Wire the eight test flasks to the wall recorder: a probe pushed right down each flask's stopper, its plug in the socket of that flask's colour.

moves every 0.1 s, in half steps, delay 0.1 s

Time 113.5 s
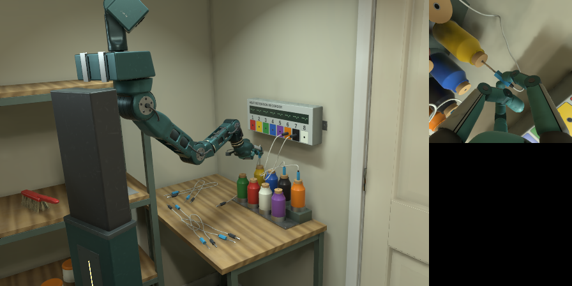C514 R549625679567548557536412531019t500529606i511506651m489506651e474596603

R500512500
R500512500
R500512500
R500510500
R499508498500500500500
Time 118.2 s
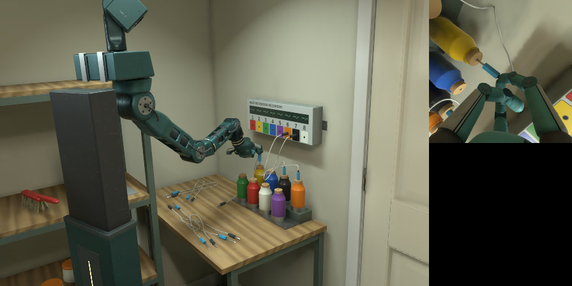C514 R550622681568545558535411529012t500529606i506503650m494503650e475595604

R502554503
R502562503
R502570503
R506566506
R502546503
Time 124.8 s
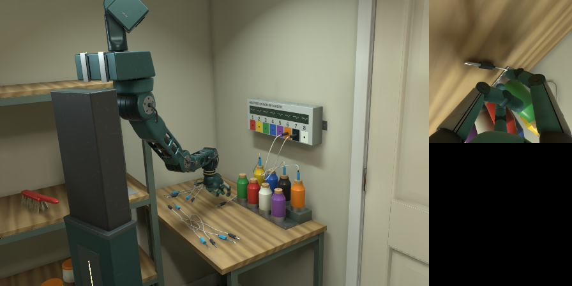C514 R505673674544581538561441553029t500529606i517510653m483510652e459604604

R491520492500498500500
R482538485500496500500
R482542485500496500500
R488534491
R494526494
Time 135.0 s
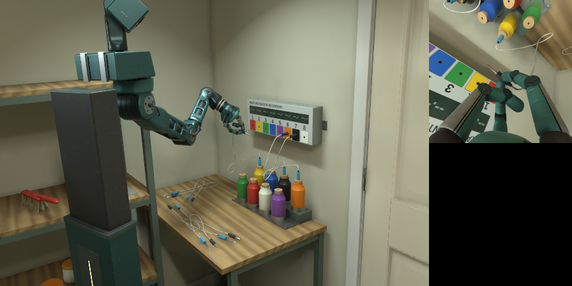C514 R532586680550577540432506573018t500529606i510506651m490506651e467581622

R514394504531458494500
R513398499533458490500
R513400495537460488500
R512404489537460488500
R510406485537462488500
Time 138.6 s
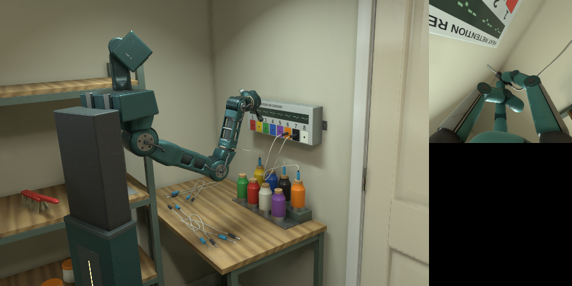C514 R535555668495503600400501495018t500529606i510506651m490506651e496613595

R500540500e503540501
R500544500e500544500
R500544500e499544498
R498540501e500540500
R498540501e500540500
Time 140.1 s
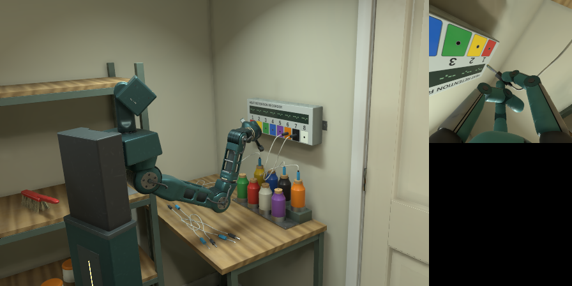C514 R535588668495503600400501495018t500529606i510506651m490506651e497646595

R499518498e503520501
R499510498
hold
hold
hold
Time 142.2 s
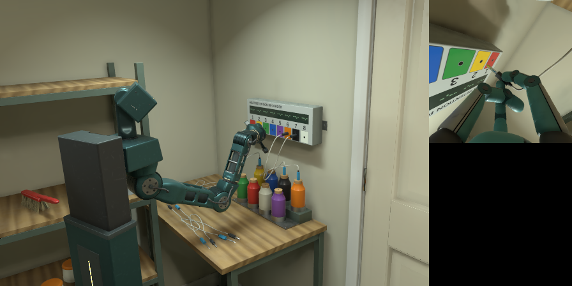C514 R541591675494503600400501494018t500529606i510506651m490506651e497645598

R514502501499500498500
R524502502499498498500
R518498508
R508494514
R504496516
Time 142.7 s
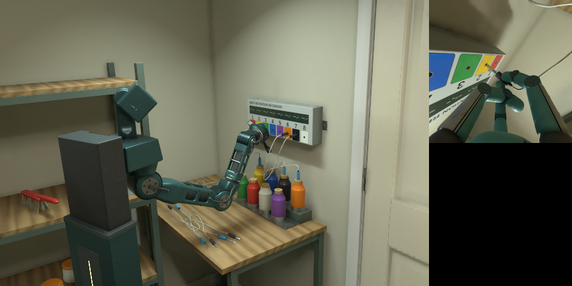C514 R544591677493503600400501493018t500529606i510506651m490506651e499643598

R509498511
R511500507
R514500504
R512500505
R513500506
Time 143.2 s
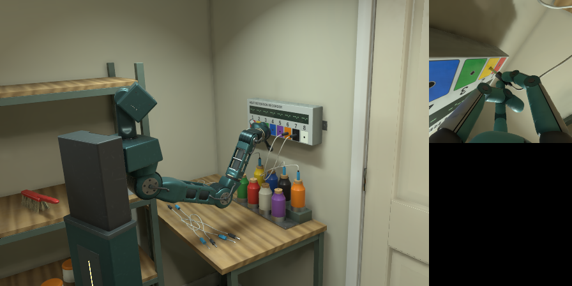C514 R547590679493503600400501493018t500529606i510506651m490506651e499641598

R511502507
hold
hold
hold
hold
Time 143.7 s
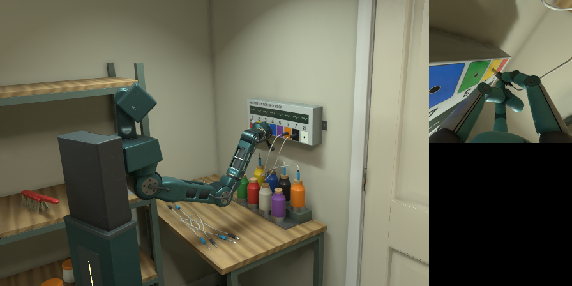C514 R548590680493503600400501493018t500529606i510506651m490506651e500640599

hold
Ri510506500m489507499
Ri511506498
Ri511506498m489506498
Ri507504500m492504500
Ri500500503m500500502
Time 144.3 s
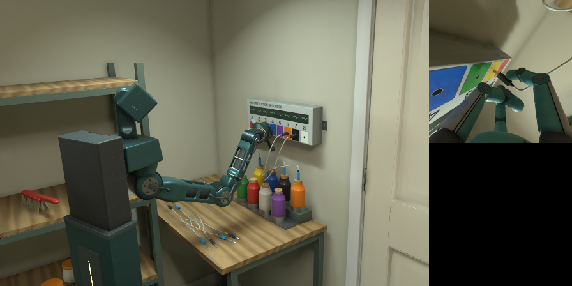C514 R548590680493503600400501493034t500529606i520512649m480512649e500640599

Ri497498503m503499503
hold
Rm503498501
hold
hold
R484500493
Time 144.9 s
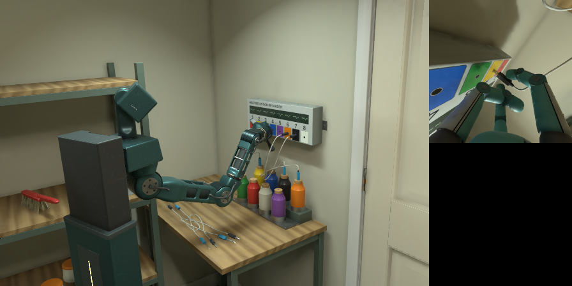C514 R548590680493503600400501493030t500529606i518510652m483510652e500640599

R471502486
R472502491
R478500499
R489500501
R497502502
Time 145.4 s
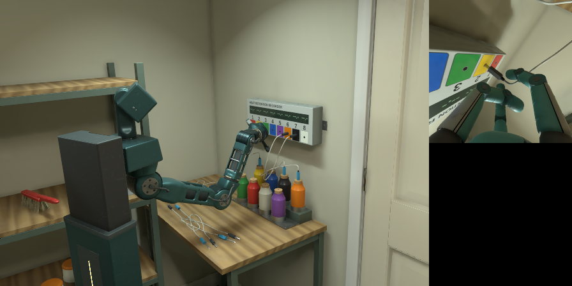C514 R542590678494503600400501494030t500529606i517510652m483510652e498643599

hold
hold
Ri491495500m508495500
Ri483490494m517490493
Ri483490493m517490493
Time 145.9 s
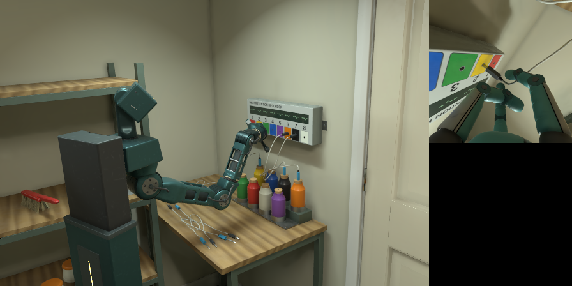C514 R542591678493503600400501493019t500529606i510506652m489506652e498643599

Ri488493493
Ri482490488m517490489
Ri480488486m519489487
hold
hold
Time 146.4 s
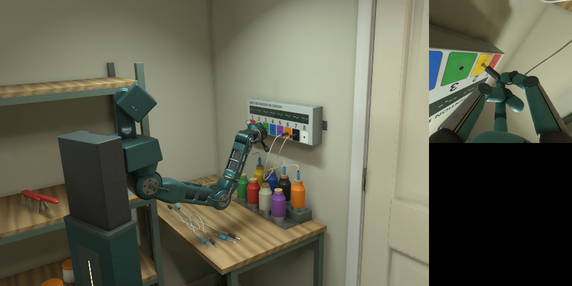C514 R542591678493503600400501493015t500529606i508504650m492504650e498643599

hold
R509500504
R516500507
R519502510
R523504512
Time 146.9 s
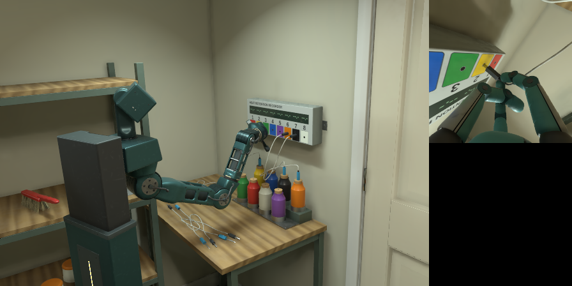C514 R543590679493503600400501493015t500529606i508505650m492504650e498642599

R528504516
R532506516
R536506514
R541508516
R541508516
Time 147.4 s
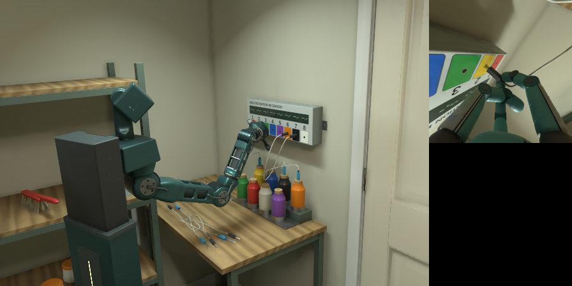C514 R544589681491503600400502491015t500529606i510505651m494504649e499640600

hold
hold
hold
R514506497
R506506490
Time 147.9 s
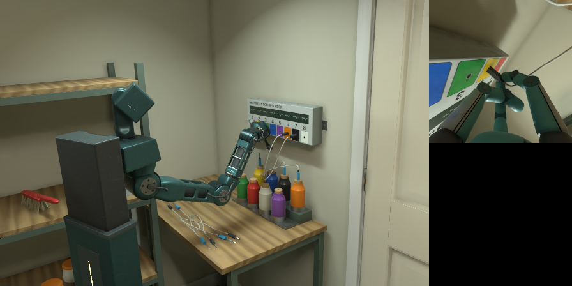C514 R545590682492503600400502492015t500529606i509505651m493504650e499640600

R502506492
hold
hold
hold
Ri494497495m504498496
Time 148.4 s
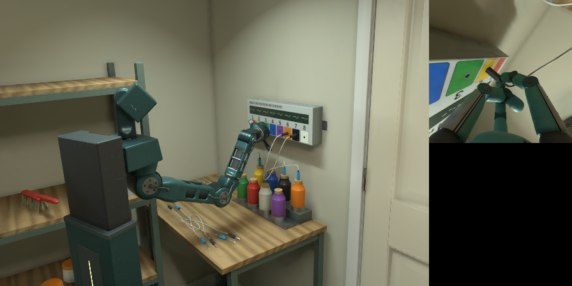C514 R545590682493503600400501493014t500529606i508504651m493504650e498641600

Ri511506499m489506499
hold
Ri511506498m489506498
Ri508504501m492505501
Ri502501503m498501503
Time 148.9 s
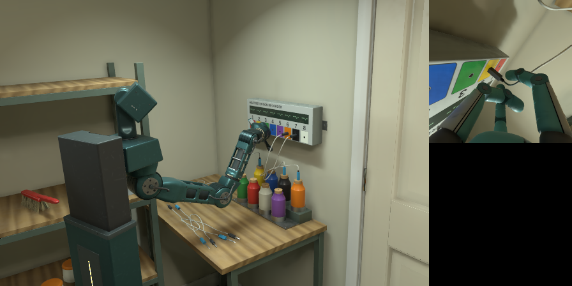C514 R546591680494503600400501494032t500529606i519511649m481511649e499641599

Ri499499503m502499503
Rm503498502
hold
Rm501499501
hold
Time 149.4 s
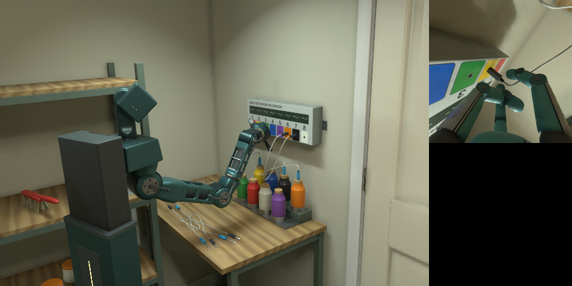C514 R546591681493503600400501493030t500529606i518510652m482510652e499641599

hold
Ri499500501
hold
R499500498
R499498489
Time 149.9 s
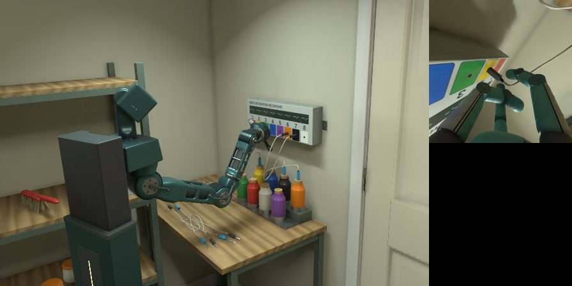C514 R546591681493503600400501493030t500529606i517510653m483510653e499641599

R497498479
R500498463
R499498450
R474492446
R444490451
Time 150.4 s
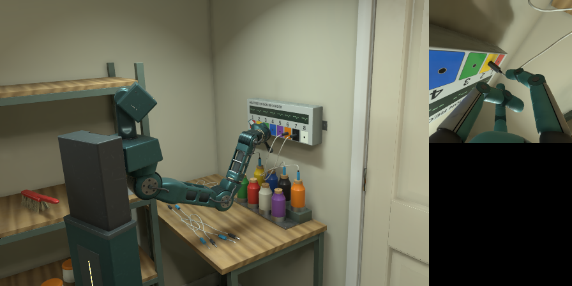C514 R544590670494503600400501494029t500529606i517510653m483510653e500645594

R453492470
R480498489
R497500499
hold
hold
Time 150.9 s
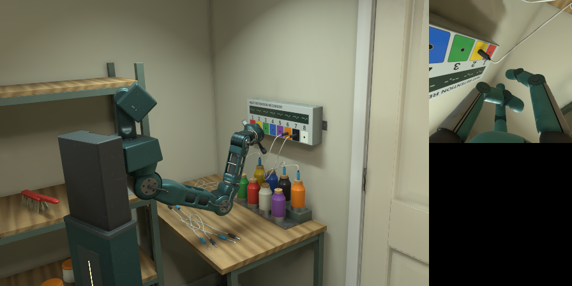C514 R537589666494503600400501494029t500529606i517510653m483510653e499647594

R498496501
R500490500e500490500
R500482500e500482500
R500476500e500476500
R500470500e500470500
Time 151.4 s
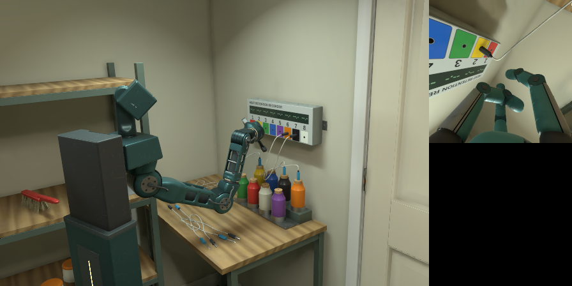C514 R537585666493503600400501493029t500529606i517510653m483510653e499643594

R500464500e500464500
R500456500e500458500
R500450500e503452501
R500448500e504450502
R500456500e501456502
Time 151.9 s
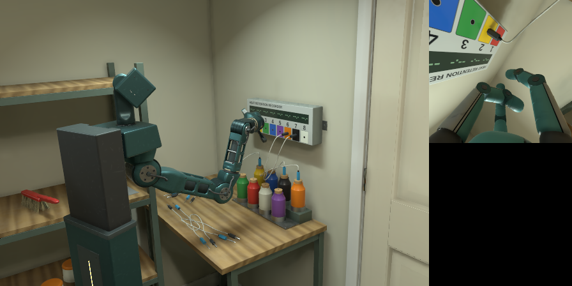C514 R537573666493503600400501493029t500529606i517510653m483510653e500632594

R500456500e500458500
R500458500e500458500
R500458500e500458500
R500458500e500458500
R498460501e500460500
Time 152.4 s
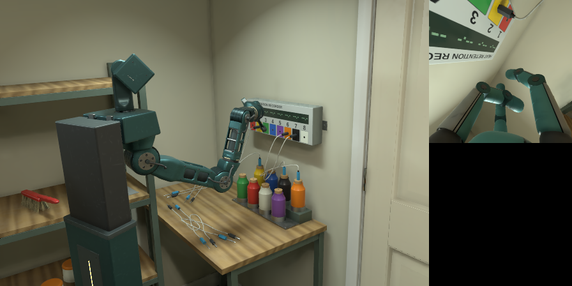C514 R537562666493503600400501493029t500529606i517510653m483510653e500620594

R498462501e500462500
R500462500e499464498
R500458500e500458500
R499458498e500458500
R499460498e500460500
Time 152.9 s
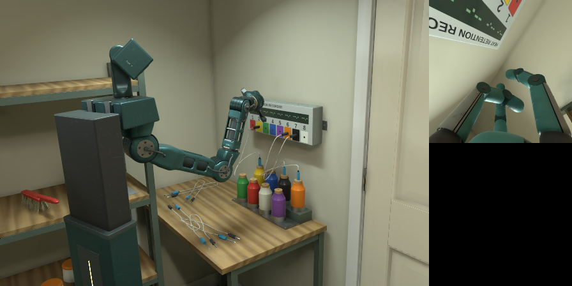C514 R537551666493503600400501493029t500529606i517510653m483510653e500609594

R500462500e500462500
R500462500e500462500
R500460500e500460500
R500460500e500460500
R500460500e500460500
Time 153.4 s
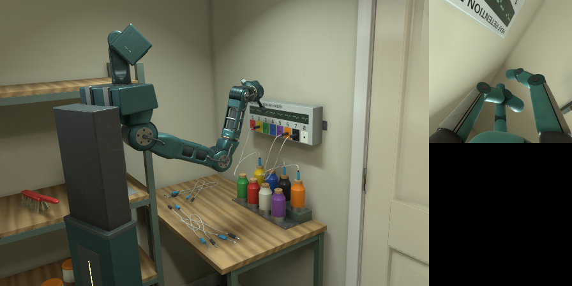C514 R537540666493503600400501493029t500529606i517510653m483510653e500599594

R500460500e500460500
R500460500e500460500
R500462500e500462500
R500462500e500462500
R500462500e499462498
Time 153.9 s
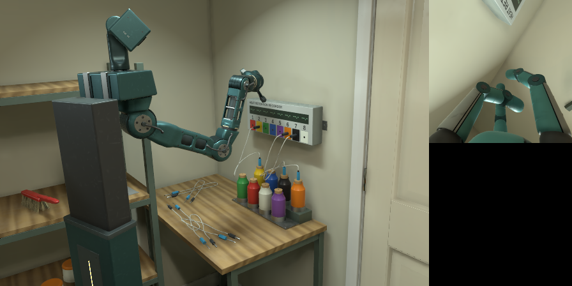C514 R537530666493503600400501493029t500529606i517510653m483510653e500588594

R500458500e500458500
R500458500e500460500
R500460500e500460500
R500460500e500460500
R498460501e500460500
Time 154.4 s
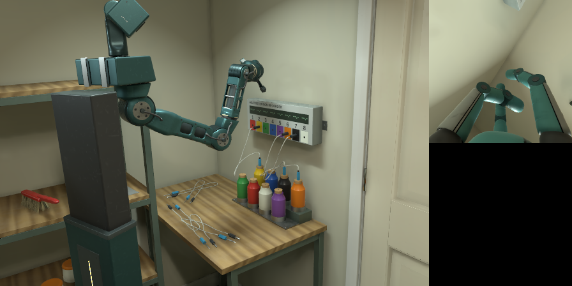C514 R537519666493503600400501493029t500529606i517510653m483510653e500577594

R498460501e500460500
R500460500e500460500
R500460500e499462498
R500460500e499460498
R500458500e500458500
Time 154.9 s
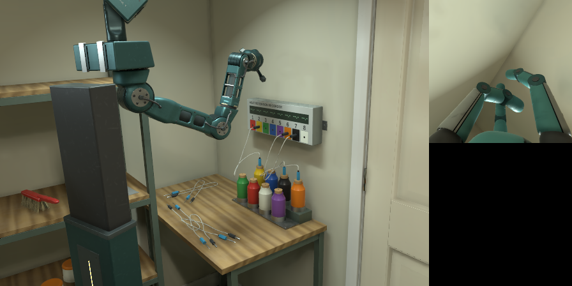C514 R537508666493503600400501493029t500529606i517510653m483510653e500566594

R500460500e500460500
R500466500e499464498
R500472500e496470498
R500480500e496478498
R500488500
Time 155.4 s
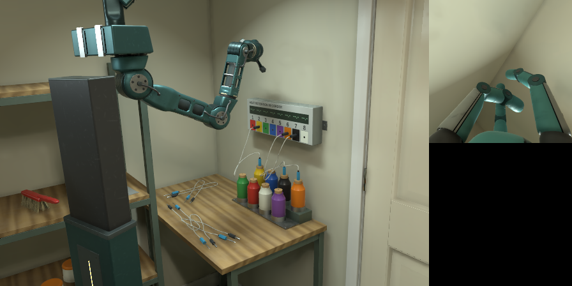C514 R537500666493503600400501493029t500529606i517510653m483510653e499558594

hold
hold
R500498500
hold
hold
R498520497496504500500
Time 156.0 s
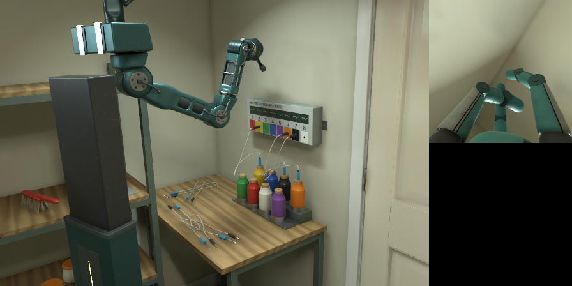C514 R537499666493503600400501493029t500529606i517510653m483510653e499557594

R497544495490508499500
R495568491484514500500
R496586489480518502500
R493602483477520504500
R489610481475520505500
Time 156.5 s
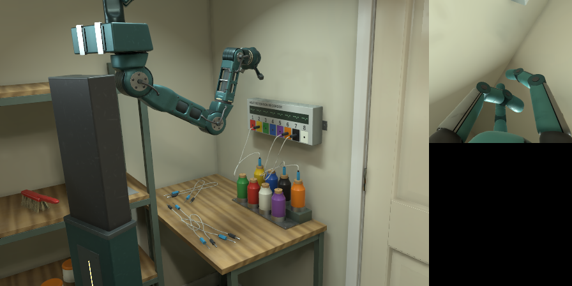C514 R537516664505516599400500505029t500529606i517510653m483510653e492568593

R487612477473520506500
R486610476473522509500
R486610471473522509500
R483610470473522509500
R481608467473520509500
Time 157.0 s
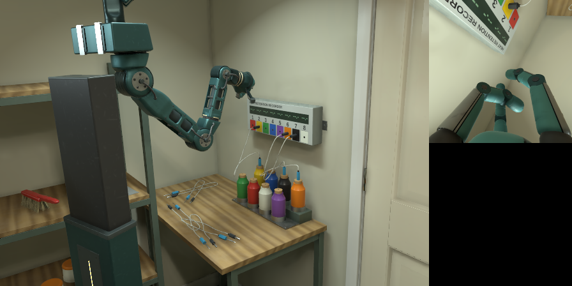C514 R534547657522540589403497525029t500529606i517510653m483510653e478582590

R480606465472520511500
R479606464472522511500
R476606463471522510500
R475606461469520511500
R474604459470520512500
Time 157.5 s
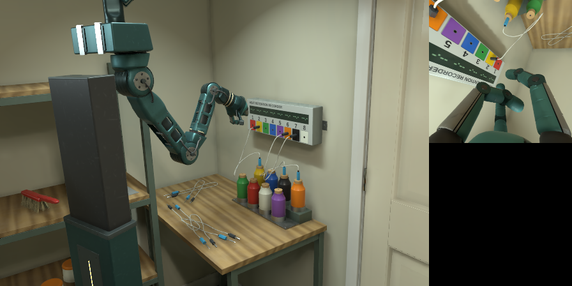C514 R528576646533563571410497544029t500529606i517510653m483510653e463593585

R474602459469520511500
R473602458469518511500
R471600454468518509500
R470600452468518509500
R468600452467518507500
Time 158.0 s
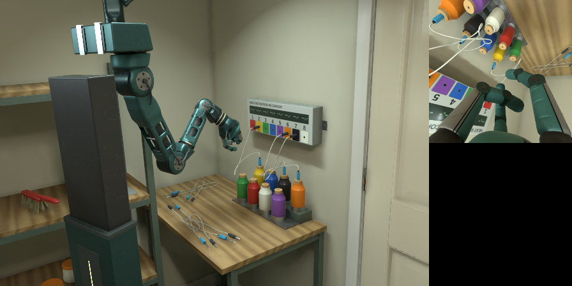C514 R521604634536583544420503560029t500529606i517510653m483510653e452598579

R467598450467518507500
R468596449467516507500
R467596447468516504500
R465596444467516503500
R463594443467514503500
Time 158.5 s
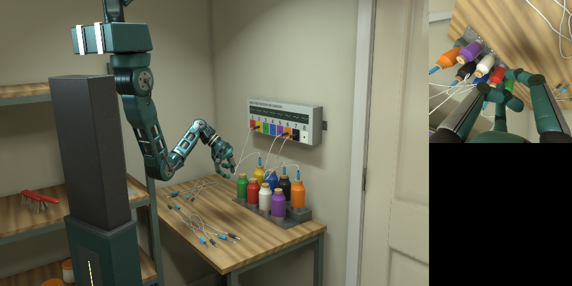C514 R512631619535593511429518569029t500529606i517510653m483510653e444602572

R463592443467512503500
R463592440469510502500
R462590437468508500500
R460586438469506499500
R463574443474504499500
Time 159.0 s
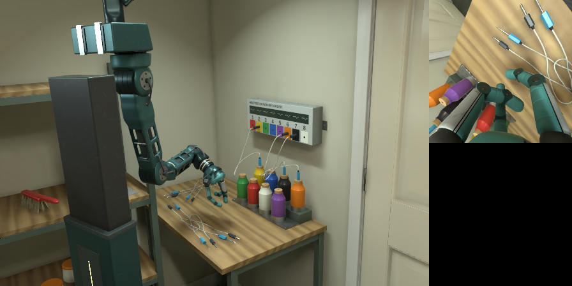C514 R502656602534592480436538567029t500529606i517510653m483510653e439603567

R470562452478500499500
R483548470487500501500
R492538486
R498520497
R500506500500500500500
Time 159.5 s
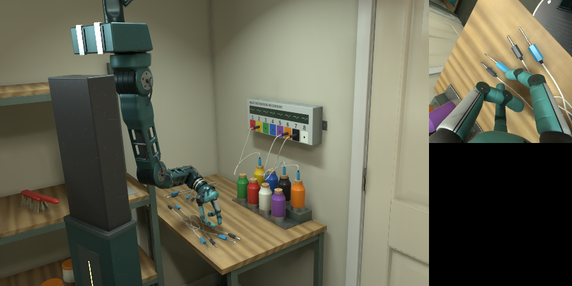C514 R496670593534588467437547561029t500529606i517510653m483510653e439603567

hold
hold
hold
R510520494
R520538486500498500500
